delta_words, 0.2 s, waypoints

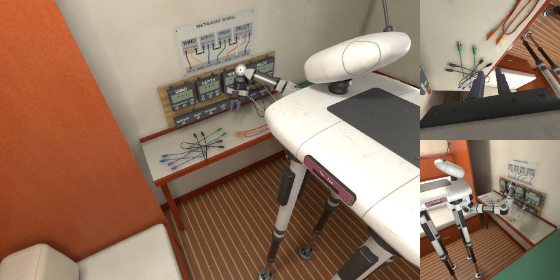R 61 748 1023, -23 86 -45, 88 -1 -47, 25. Base. Camera 1705, -7 68 73, 99 11 0

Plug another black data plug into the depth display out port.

R left 29 down 15 near 17 ccw 18 B500500500
